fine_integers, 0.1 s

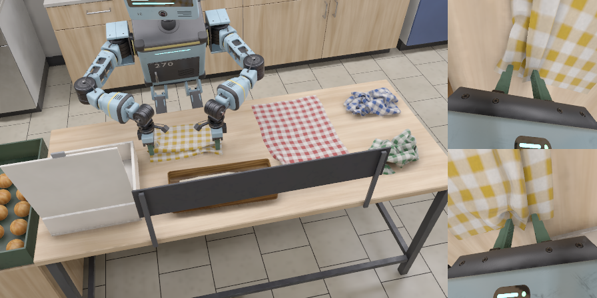R 568 -170 23, 0 1 -100, 100 -9 0, 36. L 603 128 23, 0 0 -100, -100 9 0, 36. Base. Camera 1962 -65 1386, -69 11 -71, 19 98 -3
56817,-16996,2342,-23207,-21132,-145,3635,60258,12790,2312,-21187,23196,78,3602,0,0,0

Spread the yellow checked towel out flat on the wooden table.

57821,-17037,2442,-23207,-21132,-145,4635,61047,12678,2412,-21167,23188,57,4602,-12,-27,-1
